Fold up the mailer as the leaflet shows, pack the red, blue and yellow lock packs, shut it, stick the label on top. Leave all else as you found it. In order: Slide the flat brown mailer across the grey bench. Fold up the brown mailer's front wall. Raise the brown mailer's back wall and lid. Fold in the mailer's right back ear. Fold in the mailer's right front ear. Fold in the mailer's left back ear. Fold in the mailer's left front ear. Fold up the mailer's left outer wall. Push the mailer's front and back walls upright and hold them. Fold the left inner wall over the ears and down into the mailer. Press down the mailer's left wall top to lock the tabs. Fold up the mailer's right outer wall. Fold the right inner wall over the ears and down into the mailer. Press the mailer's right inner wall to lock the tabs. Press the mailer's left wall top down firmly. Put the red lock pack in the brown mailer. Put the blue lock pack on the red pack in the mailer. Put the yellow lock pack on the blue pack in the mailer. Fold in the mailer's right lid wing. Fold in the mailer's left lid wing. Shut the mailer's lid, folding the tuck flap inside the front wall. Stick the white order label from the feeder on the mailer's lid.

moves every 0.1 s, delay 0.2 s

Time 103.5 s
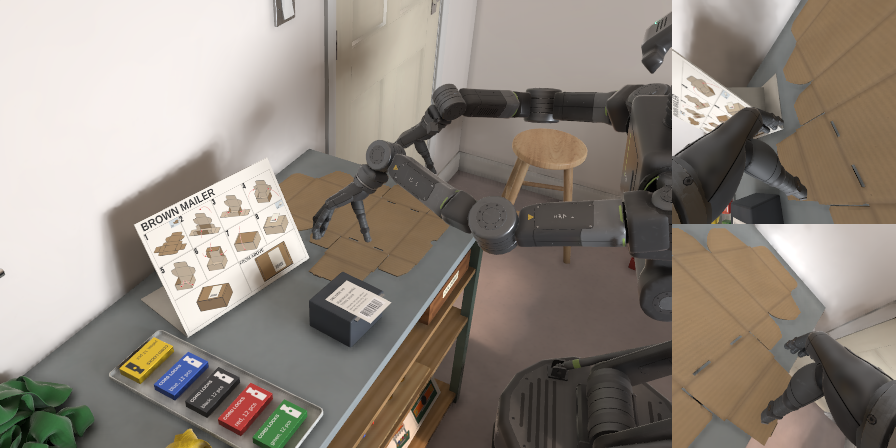C537 R551753651512599496407513534096t515488623i521606624m504606625r487607622l472604602e641715676 L504753576500593464594488467096t515512623i521394624m504394625r487393622l472396602e581707526

R505512493500499500500 L510512499
R510504493501498500500 L517505496501500500500
R515501496501497500500 L522501494502499500500
R518501498500497500500 L526500492502499499500
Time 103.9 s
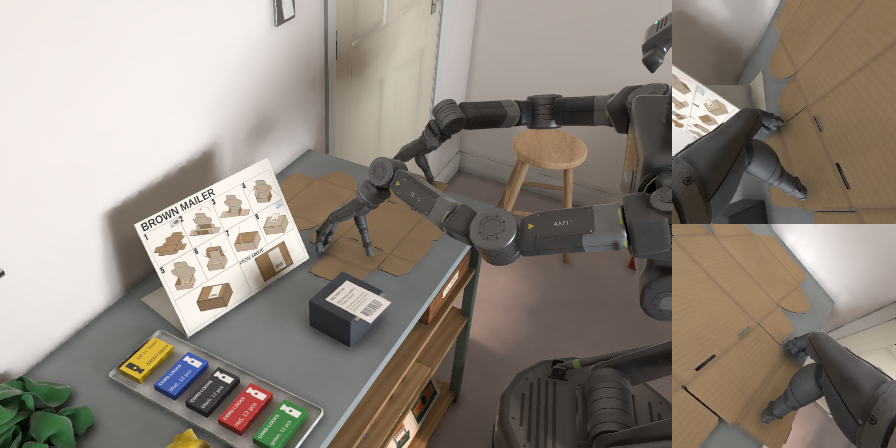C537 R552759650511599496406512533096t515488623i521606624m504608625r487607622l472604602e642717676 L508759576499593464593488466096t515512623i521394624m504394625r487393622l472396602e581712524

R519500499499496499500 L526499492503499498500
R519500500499496499500m500497501 L526499491504501498500
R519500500500496499500 L526499490505502498500
R519500499500497499500 L526499489505503497500i501502501
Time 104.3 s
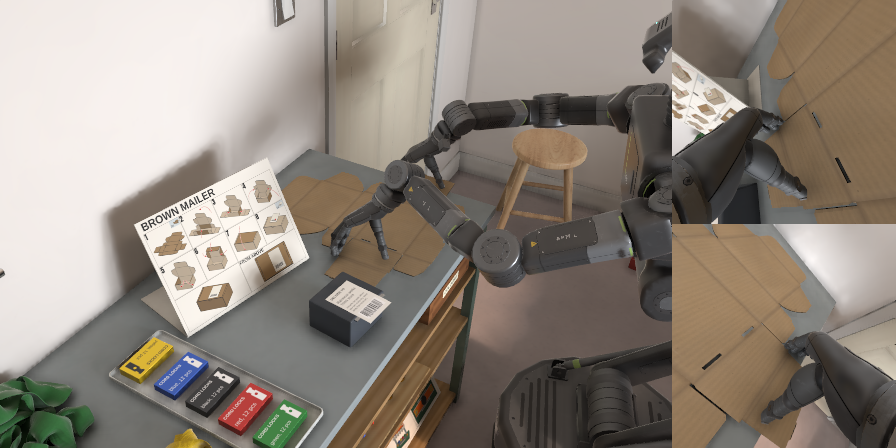C537 R560759650511599497405511528096t515488623i521606624m504608625r487607622l472604602e648718679 L519759573500595469593489466096t515512623i521393624m504394625r487393622l472396602e582719514

R519500499500497499500m500497501 L525499489506503497500
R519500499500497499500 L525500490506504497500
R519500499500496499500m500496501 L526500490506504496500
R519500499499496498500 L525499490506504496500
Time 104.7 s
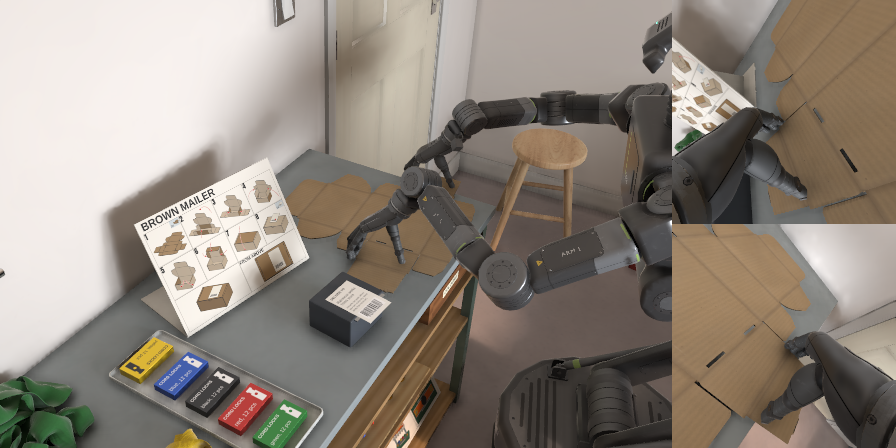C537 R566759650510599498404511525096t515488623i521606624m504607625r487607622l472604602e654717682 L527759570501597475592489461096t515512623i521394624m504394625r487393622l472396602e585724503

R518501499499496498500 L525500490506504496500
R518501499500496499500i500499500 L525500490506504497500
R519501499500496499500 L525500490506504496500
R520501499500497499500 L525500490506504496500
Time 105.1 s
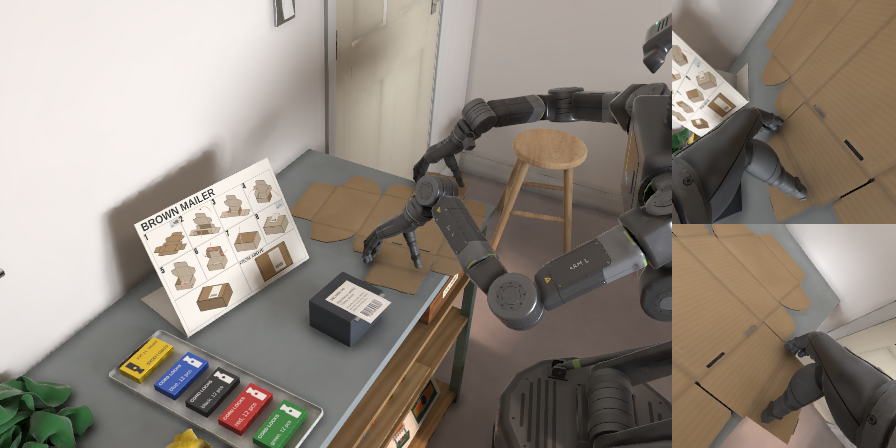C537 R573759650510599498402511519096t515488623i521605624m504607625r487607622l472604602e659716685 L538759566505599484588489455096t515512623i521394624m504394625r487393622l472396602e588729494

R520501499499497498500 L526500490506504496500
R519501499500496498500m500496500 L526501490506503496500i500501500
R518500499500496498500i500501500 L524501491505503496500m500502501
R513501499 L516501494i499501500
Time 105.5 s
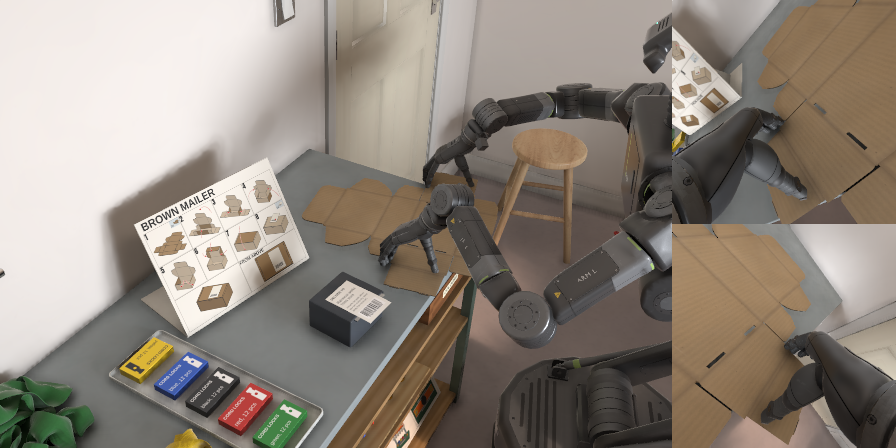C537 R579759650511599499402511514096t515488623i521605624m504606625r487607622l472604602e666714687 L548759563508599492586489450096t515512623i521395624m504392625r487393622l472396602e593732485

L508501497501502498500i499500500m500503501
R502500499 Lm501504501
Ri500499500m500498501 Lm501504501
R501500499 Lm501505501
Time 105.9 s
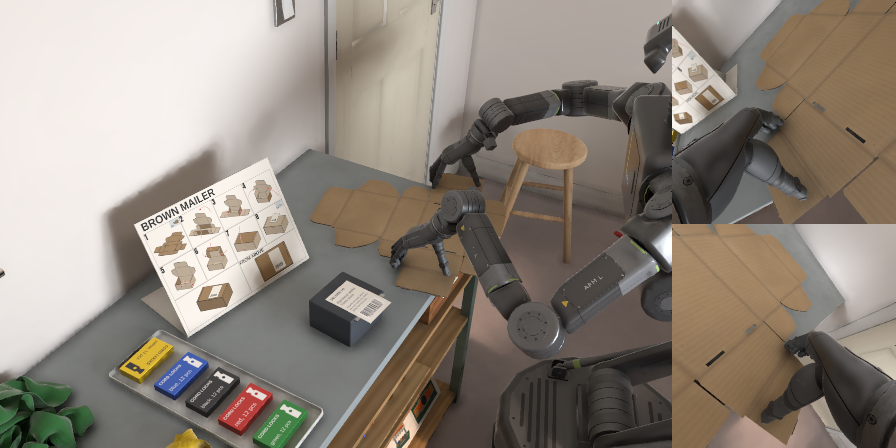C537 R582759650511599499402511513096t515488623i521606624m504605625r487607622l472604602e668713688 L551759562509599495585489448096t515512623i520394624m503392625r487393622l472396602e595733482

R500490498500498499500t500505501i500494501m500493500r500495500l500496502 L501491499
R499473494500496500500t500511501i500489502m500488500r500489500l500492504e494489503 L503473499i501500500
R496466489499491501500t500512501m500488500r500488500 L509462499501504501500m500501500
R494476482499486501500t500506500i500494500m500495500r500490500l500495502 L520468498503510502500m500498499
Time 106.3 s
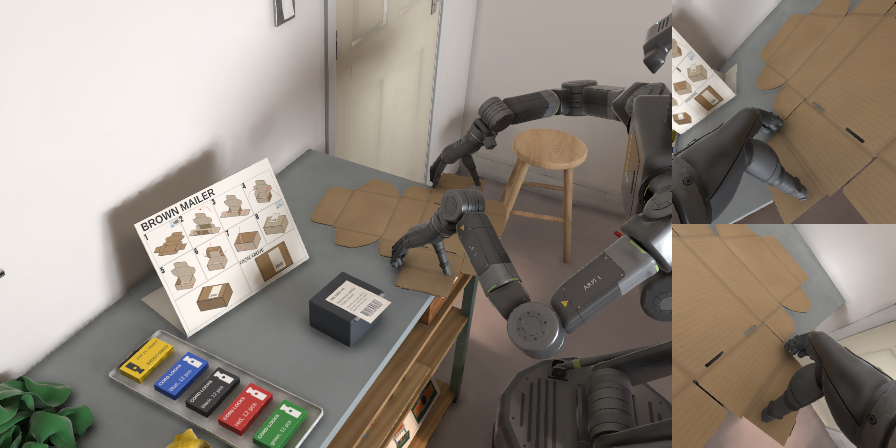C537 R581753648511599499401511510086t515496624i521598625m504596625r488598622l472599605e667712689 L551753562510599494584489447096t515512623i521395624m504396626r487393622l472396602e594732483

R492492478499482501500t500505500i500496500m500497500r500495500l501495502 L530483497504515504500
R491499475499480502500i500496500m500498500 L533493498505516504500
R491501476499480502500t500505500i500499500 L534498498506516504500m500499500
R491501476499480502500t500510501i500496501m500497500 L534499498506517504500
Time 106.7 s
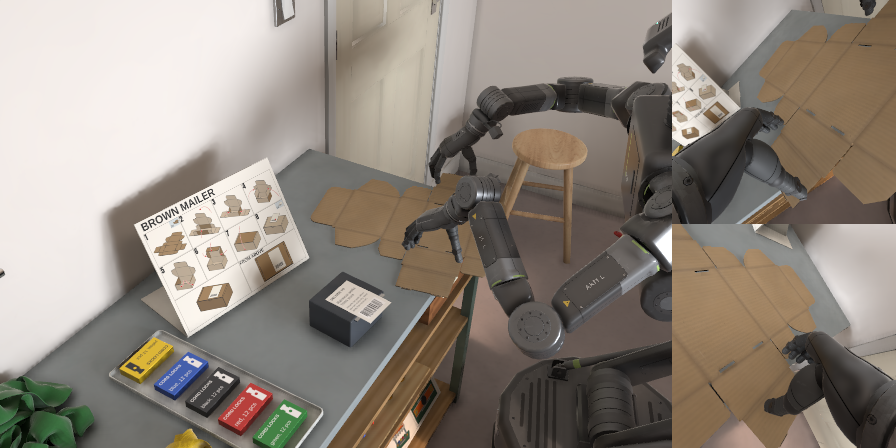C537 R578750642510600500401510489075t515502624i521593626m504592625r488592622l473593607e662711688 L560747561504600498575495434096t515512623i521395624m504394625r487393622l472396602e595731478

R490501476499480502500t499500500i500499500m500499500 L534499498506517505500
R491501476499480503500t500497500 L534499498506516505500
R491501476499480503500m500501500 L534500498506516504500
R491500477499480502500 L534502497506517504500
